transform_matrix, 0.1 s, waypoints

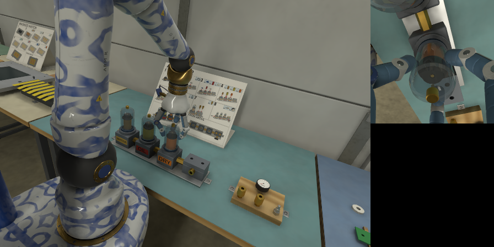R 376 -18 138, 0 1 -100, 67 -74 -1, 44, tips 0 -30 146, 30 7 146, -21 21 146. Base. Camera -152 -301 510, 80 36 -48, 47 -87 13
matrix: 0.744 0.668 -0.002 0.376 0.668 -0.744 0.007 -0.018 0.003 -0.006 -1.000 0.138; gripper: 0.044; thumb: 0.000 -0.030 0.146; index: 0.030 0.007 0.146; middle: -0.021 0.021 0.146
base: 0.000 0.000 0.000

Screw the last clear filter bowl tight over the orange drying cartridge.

matrix: 0.748 0.664 0.005 0.377 0.664 -0.748 0.002 -0.020 0.005 0.002 -1.000 0.139; gripper: 0.045; thumb: 0.000 -0.031 0.146; index: 0.030 0.008 0.146
